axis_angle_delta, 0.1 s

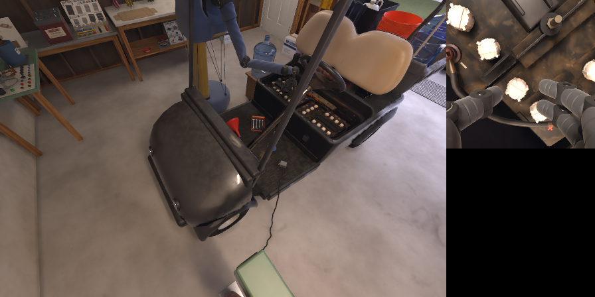R 461 -913 567, 0 -1 -100, 74 -67 1, 46, tips 0 -35 177, 15 33 178, -15 33 179. Base. Camera -935 -1977 1822, 29 51 -81, 87 -50 0

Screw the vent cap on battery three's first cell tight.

position: -0.8 0.3 -0.1; rotation: 0.03 0.00 1.00 4.0; gripper: 4.6; thumb: 0.0 0.0 0.0; index: 0.0 0.1 0.0; middle: 0.0 0.0 0.0
base: 0.0 0.0 0.0
